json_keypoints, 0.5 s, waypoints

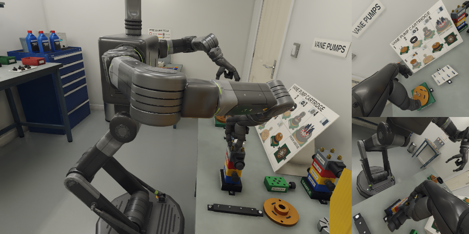R 390 -271 173, 1 0 -100, -42 91 0, 7, tips 15 31 124, 16 63 125, 6 43 74, -10 40 66, -22 39 59. L 413 189 247, 0 0 -100, -100 2 0, 72, tips 15 -3 125, 23 -90 126, 6 -91 126, -10 -40 66, -22 -39 59. Base. Camera 245 -865 530, -7 91 -41, 99 9 4
{"right": {"points": [389.3, -270.8, 292.7, 395.5, -283.0, 172.8, 384.4, -258.7, 172.7], "thumb": [14.7, 31.2, 124.1], "index": [15.7, 62.5, 125.1], "middle": [6.4, 43.3, 74.2], "ring": [-10.0, 40.5, 65.8], "little": [-21.7, 39.1, 59.3]}, "left": {"points": [412.7, 188.9, 367.3, 367.1, 189.7, 247.1, 459.5, 188.1, 247.6], "thumb": [14.8, -2.9, 124.6], "index": [23.3, -90.3, 125.6], "middle": [5.9, -90.5, 125.6], "ring": [-10.0, -40.1, 65.9], "little": [-21.5, -39.3, 59.1]}, "base": [0.0, 0.0, 0.000]}

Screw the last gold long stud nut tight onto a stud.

{"right": {"points": [389.2, -270.7, 292.7, 403.0, -269.9, 172.8, 376.9, -271.8, 172.7], "thumb": [14.6, 31.3, 124.1], "index": [15.6, 62.3, 125.1], "middle": [6.1, 43.8, 73.8], "ring": [-9.7, 40.2, 65.4], "little": [-21.5, 39.0, 59.3]}, "left": {"points": [412.7, 189.4, 367.2, 366.9, 190.1, 247.0, 459.5, 188.5, 247.4], "thumb": [14.9, -2.3, 124.5], "index": [23.3, -90.6, 125.6], "middle": [5.9, -90.7, 125.7], "ring": [-10.1, -40.0, 65.7], "little": [-21.0, -39.4, 58.9]}, "base": [0.5, 0.2, 0.001]}
